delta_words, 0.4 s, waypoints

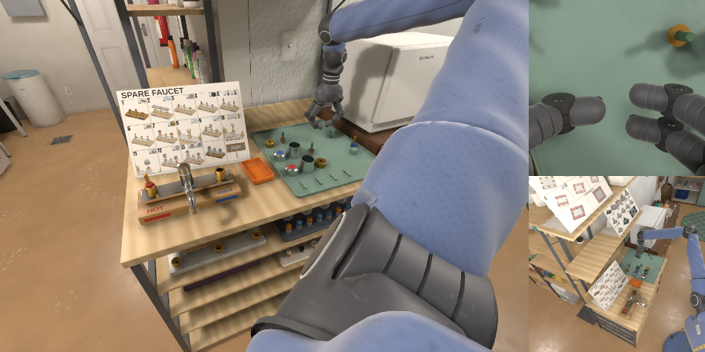R 240 429 891, -1 100 0, -97 -1 -25, 17, tips 0 -21 159, 15 19 160, -15 19 160. Base. Head -56 37. Camera 520, 0 61 79, 100 0 0

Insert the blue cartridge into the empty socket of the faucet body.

R right 48 up 2 near 4 cw 26 close 1t500500500i500500500m500500500 B500500500
